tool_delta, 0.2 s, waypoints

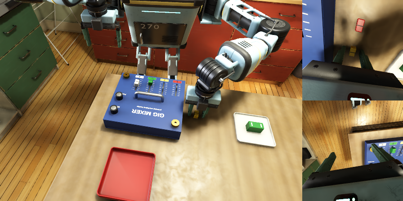R -177 413 651, 0 100 0, 100 0 -5, 110. L 188 573 430, -1 100 1, 98 1 -19, 42. Base. Camera 1420, 2 76 65, 100 -2 0

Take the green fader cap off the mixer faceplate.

R506496501 L500499473
